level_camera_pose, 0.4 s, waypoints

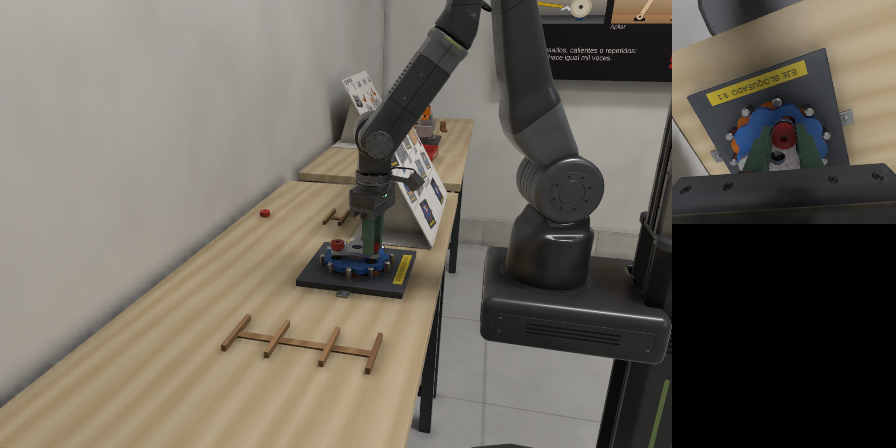R 70 424 1002, 0 100 0, -48 0 -88, 26. Base. Camera 494, 0 35 94, 100 0 0
R518606501500600500452500412026 B500500500

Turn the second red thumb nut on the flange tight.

R517606500500600500405500469016
